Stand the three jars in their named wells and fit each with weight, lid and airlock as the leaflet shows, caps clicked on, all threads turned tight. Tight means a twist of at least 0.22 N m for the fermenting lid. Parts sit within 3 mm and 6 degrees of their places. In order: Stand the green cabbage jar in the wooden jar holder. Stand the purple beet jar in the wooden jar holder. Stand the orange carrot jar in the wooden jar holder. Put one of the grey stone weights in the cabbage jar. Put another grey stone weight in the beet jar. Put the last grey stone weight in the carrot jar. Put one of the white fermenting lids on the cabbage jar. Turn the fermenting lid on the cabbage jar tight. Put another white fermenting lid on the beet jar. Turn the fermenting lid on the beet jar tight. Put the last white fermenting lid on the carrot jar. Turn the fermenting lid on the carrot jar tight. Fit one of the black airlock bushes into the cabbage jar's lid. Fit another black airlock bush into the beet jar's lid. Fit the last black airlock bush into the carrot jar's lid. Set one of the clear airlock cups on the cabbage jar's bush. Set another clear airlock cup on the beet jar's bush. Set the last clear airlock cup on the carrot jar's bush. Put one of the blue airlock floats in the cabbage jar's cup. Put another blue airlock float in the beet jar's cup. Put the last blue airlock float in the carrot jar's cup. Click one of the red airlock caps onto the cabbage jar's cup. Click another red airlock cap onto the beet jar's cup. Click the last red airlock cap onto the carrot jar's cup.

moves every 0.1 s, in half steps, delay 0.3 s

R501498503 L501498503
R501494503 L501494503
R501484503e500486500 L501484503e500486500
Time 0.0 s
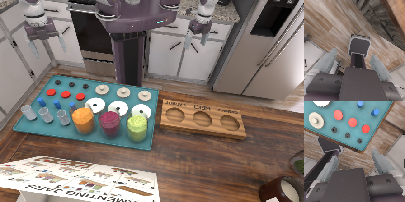C550 R400615407501600501411501454094e427509449 L561621451500600501411500454094e546509490

R501468503e500470500 L501470503e501470498
R501454503e500458500 L501456503e500458500
R501446503e502452504 L501448503e498454506
R502446504e502454504 L501448503e498454506
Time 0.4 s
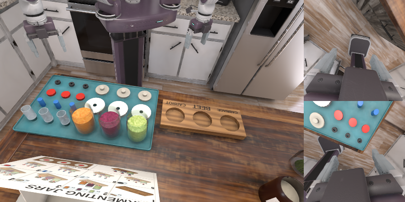C550 R400612407501600501411501454094e427508449 L561618451500600501411500454094e546508491

R501452503e501456503 L501452503e499456502
R501456503e500458500 L502458504e501458498
R501456503e500458500 L502458501e501458498
R501458503e500458500 L502458501e501458498
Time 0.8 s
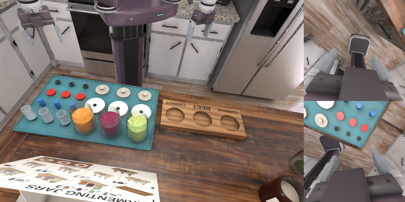C550 R400602407501600501411501454094e427498449 L561608451500600501411500454094e545498491

R501456503e500458500 L501456503e500458500
R501456503e500458500 L502458504e500458500
R502456504e500458500 L501458503e500458500
R502458504e500458500 L501458503e500458500
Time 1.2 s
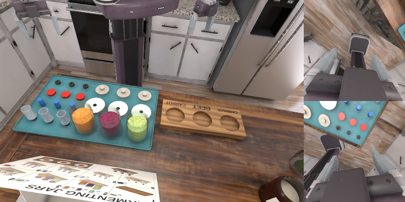C550 R400594407501600501411501454094e427489449 L561600450500600501411500454094e545490491

R501460503e499460497 L501462503e501460498
R501472503e495464492 L502472504e503466492
R501486503 L501486503e502480494
hold
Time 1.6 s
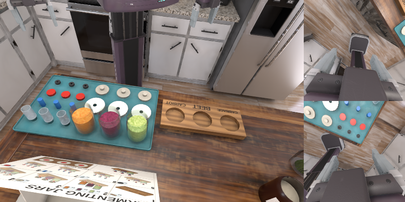C550 R400585407501600501411501454094e427481450 L561592450500600501411500454094e545481491

hold
hold
hold
hold
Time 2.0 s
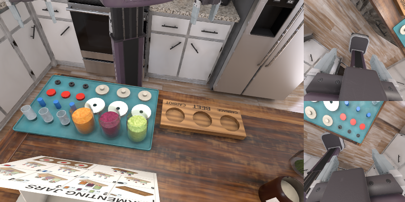C550 R400582407501600501411501454094e427476448 L561588450500600501411500454094e546476490

B506503504
B516509510
B529517518
B540523525
B548528531
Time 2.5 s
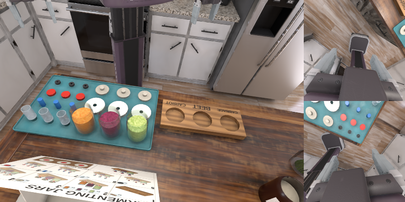C550 R402582406501600501412501453094e428476448 L562588451500600501412501453094e546476490

B553531534
R503498499 B555533535
B553532534
B547528530
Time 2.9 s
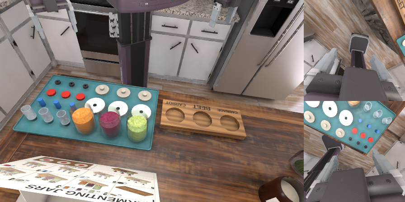C550 R424582392501600501415501448094e448476435 L581588447500600501415500447094e563477485

B538523525
B528516518
B516509511
hold
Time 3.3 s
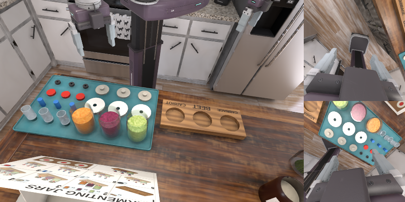C550 R462582372500600501421501439094e477476419 L613589443499600501421500439094e587476480

hold
hold
hold
R508498498
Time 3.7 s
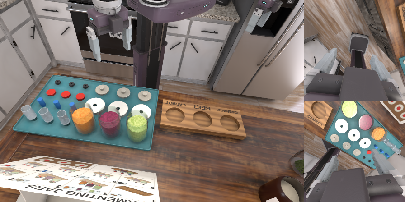C550 R472582368500600501423501437094e488476415 L620588444499600501423500437094e596476480

hold
hold
L499498504
hold
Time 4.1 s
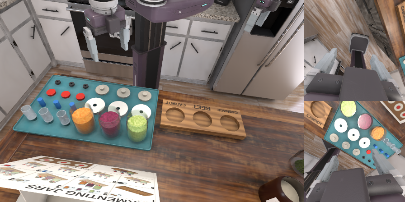C550 R471582368501600501423501437094e488476414 L619588443500600501423500437094e596476479

hold
R504508498
R511520490500502500500
R520538480500504500500
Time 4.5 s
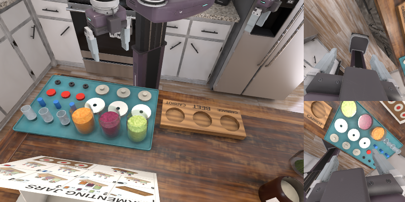C550 R471582368501600501423501437094e488476414 L620588444500600501423500437094e596476479

R531556468499506502500
R542568454497508501500
R553572441498510499500
R561574432498510499500
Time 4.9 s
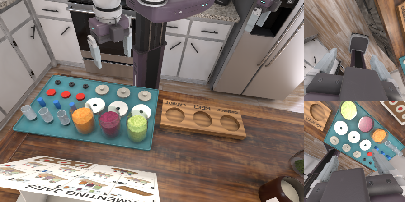C550 R474588365500600502421501438094e488479410 L620588444500600501423500437094e596476479

R562574431497512501500
R555574441496510499500
R545572453496508499500
R531570468496506499500
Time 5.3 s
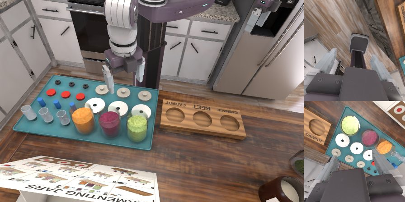C550 R484604352500600502417501444094e491490396 L620588443500600501423500437094e596476479

R520564480
R511548490498502499500
R504528498
R501512503
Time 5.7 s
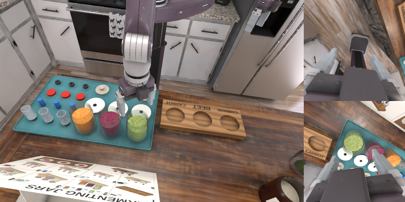C550 R493619342500600501414500449094e496504385 L620588443500600501423500437094e596476479

hold
hold
hold
hold
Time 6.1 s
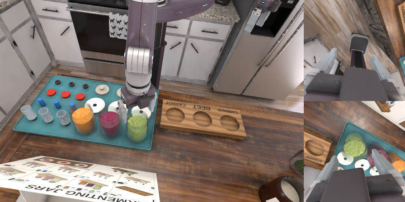C550 R493625341500600501414500449094e497510381 L620588443500600501423500437094e596476479

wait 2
R501494503
hold
R501496506
hold
